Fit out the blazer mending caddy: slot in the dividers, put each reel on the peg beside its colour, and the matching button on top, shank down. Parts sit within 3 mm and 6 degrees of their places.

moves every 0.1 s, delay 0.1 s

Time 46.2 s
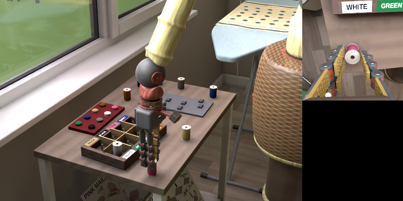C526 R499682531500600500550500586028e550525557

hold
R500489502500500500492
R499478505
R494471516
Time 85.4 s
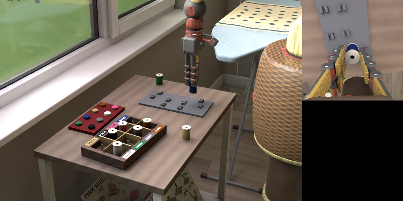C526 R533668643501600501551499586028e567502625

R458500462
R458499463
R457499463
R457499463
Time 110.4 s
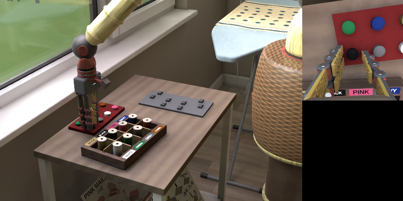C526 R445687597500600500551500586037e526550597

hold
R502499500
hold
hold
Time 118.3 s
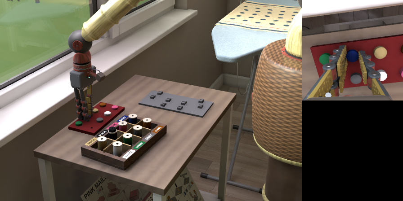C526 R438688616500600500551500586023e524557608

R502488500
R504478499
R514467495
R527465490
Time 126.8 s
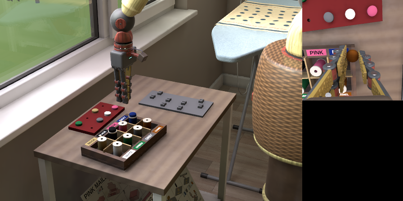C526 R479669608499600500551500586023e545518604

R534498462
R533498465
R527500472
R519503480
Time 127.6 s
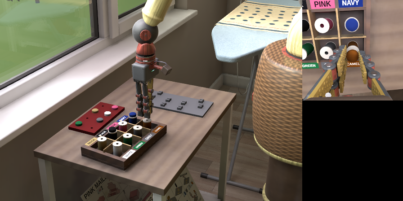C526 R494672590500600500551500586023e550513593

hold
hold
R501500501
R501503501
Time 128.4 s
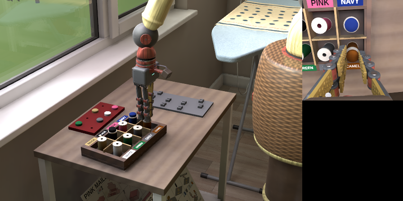C526 R495676590500600500551500586023e548516593

hold
hold
hold
R501499501500500500514
hold
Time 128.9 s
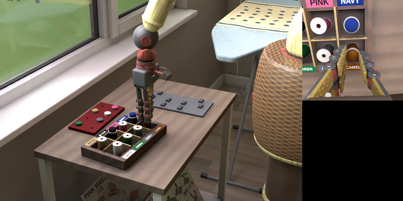C526 R495677590500600500551500586023e548517593

hold
R502498500
hold
hold
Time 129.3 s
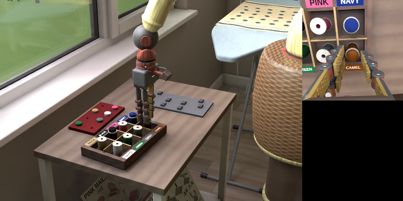C526 R495677590500600500551500586037e548517593

hold
hold
R501490501
R499483503
R492483512
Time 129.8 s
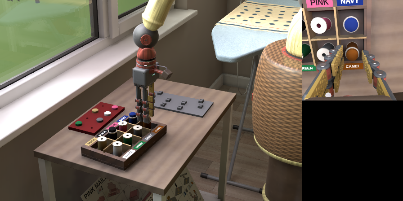C526 R494673590499600500551500586037e550514593

R486490523
R478496533
R473498540
R470498543
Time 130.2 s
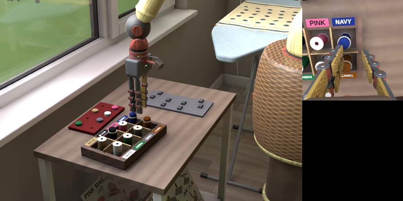C526 R485671604500600500551500586037e546517601

R470498544
R471500543
R472502542
R472508541
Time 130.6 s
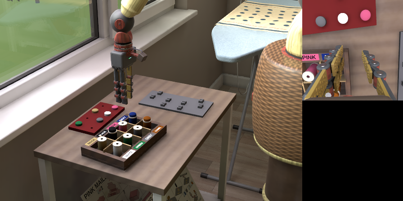C526 R471672622500600499551500586037e541524612

R475514538
R483519527
R491520515
R497515505
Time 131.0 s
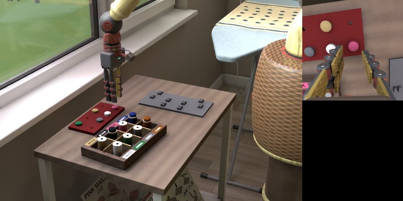C526 R463680635501600499551500586037e535535619

R500508500
R501503499
hold
hold
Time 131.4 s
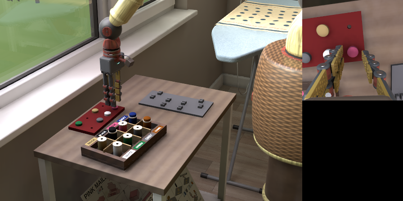C526 R462683635500600500551500586037e534538619

hold
R502503501
R502507501
R502509500
R501508500500500500479
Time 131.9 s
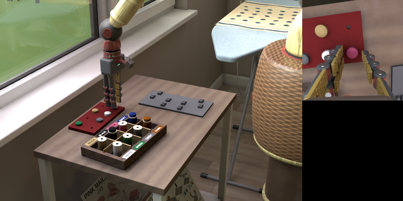C526 R463685635500600500551500586037e534540619

R502506500
R501503500
R501501500
hold
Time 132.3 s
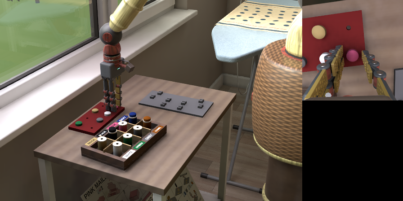C526 R463688635500600500551500586033e533542619

hold
hold
hold
hold
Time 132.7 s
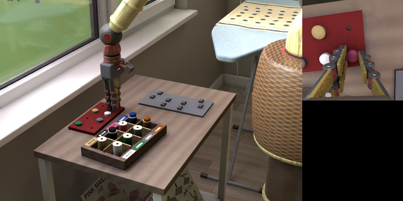C526 R463688635500600500551500586023e533542619

R502487500
R502476497
R504466485
R508465471
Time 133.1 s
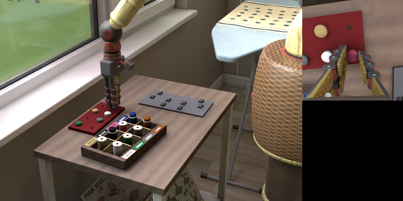C526 R463682634500600500551500586023e535535617

R510471458
R512481451
R513490448
R513494448
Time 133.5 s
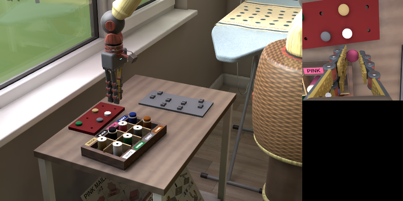C526 R467672615500600501551500586023e539525605

R513497448
R512498450
R511498458
R508498469
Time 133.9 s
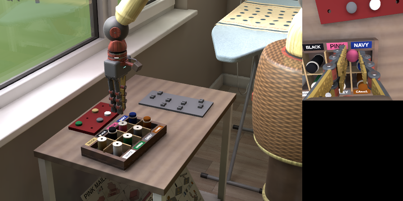C526 R472672592500600501551500586023e541522593

R506500482
R504501492
R502500497
hold
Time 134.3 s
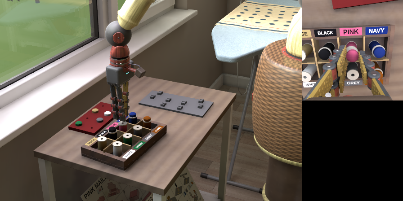C526 R474672585500600500551500586023e542522590

hold
hold
R502500500
R502502500
R501505500
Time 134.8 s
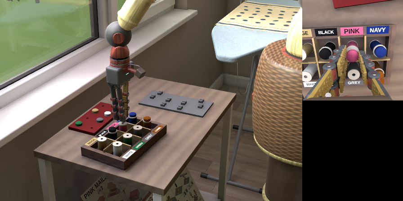C526 R474673585500600500551500586023e541523590

R501506501
R501506501
R501504500
R501501500
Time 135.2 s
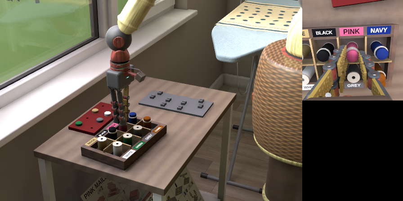C526 R474676585500600500551500586023e540525590

hold
hold
R501498501500500500514
hold
hold
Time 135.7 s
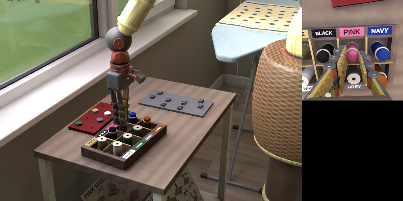C526 R474676585500600500551500586023e540525590

hold
hold
hold
hold
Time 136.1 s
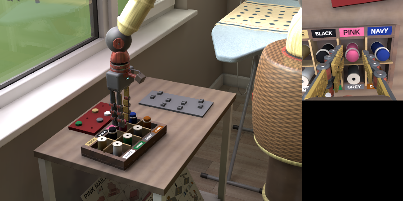C526 R474676585500600500551500586037e540525590

hold
R502490500
R501483501
R495484508
R490490518
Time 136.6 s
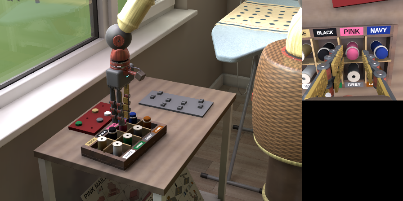C526 R474672585500600500551500586037e541522591

R482496529
R475498538
R473499543
R472498544
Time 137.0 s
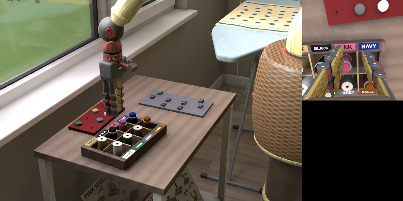C526 R463671601501600500551500586037e537527600

R472499544
R472502544
R473508543
R475514539
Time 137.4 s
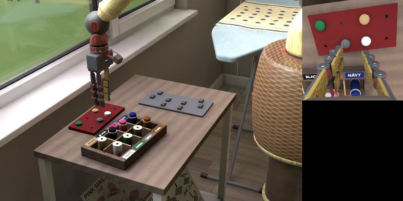C526 R451672618501600499551500586037e531538610

R483518527
R491519516
R497514506
R501509501
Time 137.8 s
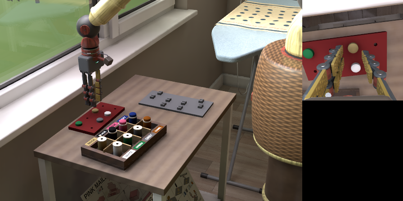C526 R444681628501600500551500586037e528549615

R502503500
hold
hold
hold
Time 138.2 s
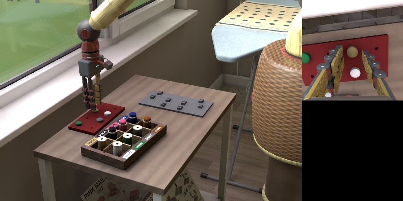C526 R444683628500600500551500586037e528549615

R501503500
R501508499
R502510499
R502508500500500500479
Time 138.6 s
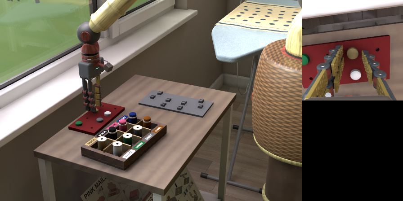C526 R444686628500600500551500586037e527552615

R502506501
R501503501
R501500500
hold
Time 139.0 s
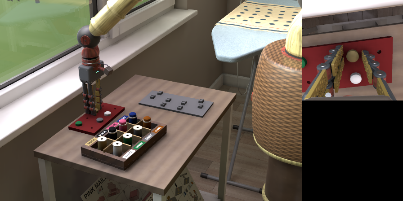C526 R444688628500600500551500586033e526554615

hold
Re495503501
hold
hold
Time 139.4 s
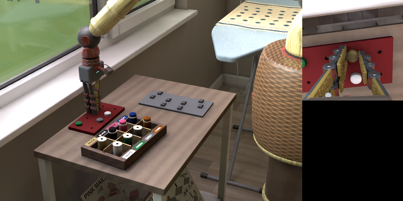C526 R444688628500600500551500586023e526553615

hold
R502488500
R502478498
R504467487
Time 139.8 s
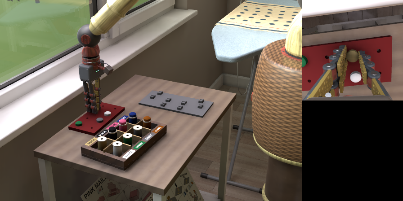C526 R444684628500600500551500586023e527550614

R507465473
R509470461
R510480454
R511489450
